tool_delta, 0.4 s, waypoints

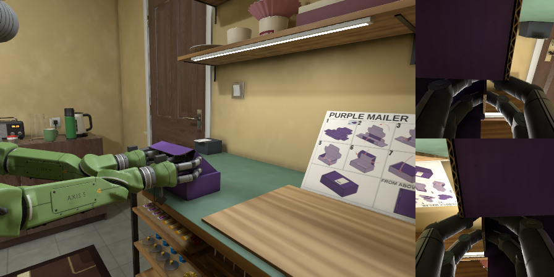R -34 192 696, 77 -6 63, -64 -3 77, 1, tips 18 -10 146, 18 8 146, -18 8 146, -18 -9 147. L -157 192 842, 74 -6 67, -67 3 74, 0, tips 19 6 145, 18 -6 145, -18 -6 146, -18 6 146. Base. Camera 1136, 0 16 99, 100 -1 0

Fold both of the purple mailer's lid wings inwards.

R501500500500500500535t500479500i500518501m500518501r500478499 L501500501500500500500t500473481i499539470m499541466r499460471 B500500500
